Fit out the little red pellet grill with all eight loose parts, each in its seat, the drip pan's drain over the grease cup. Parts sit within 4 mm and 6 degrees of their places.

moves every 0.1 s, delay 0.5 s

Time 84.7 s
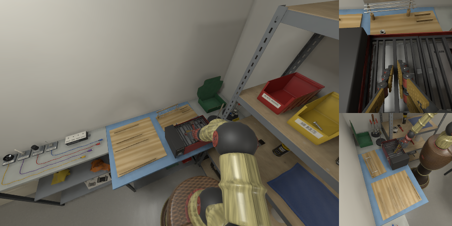C549 R533715388477581554592499540010e541572293

R500496499
R500489499
R500480501
R495474509499498500500
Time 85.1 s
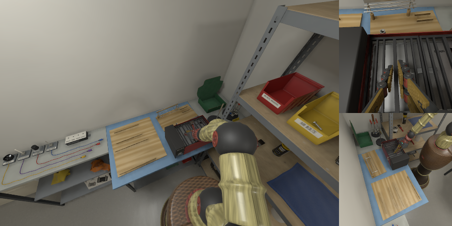C548 R533716388477581554592499540015e541573294

R488472519498496499500
R482478529496490498500
R480485533495485497500
R481490532494482496500
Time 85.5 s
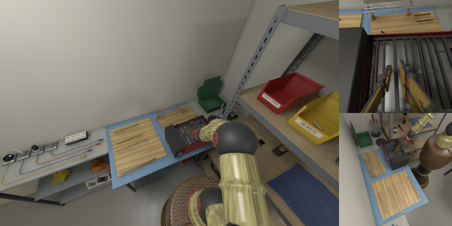C549 R533714388477581554592499540019e541572293

R482490529494481496500
R483489526495480496500
R483490526496480495500
R483491526496481495500
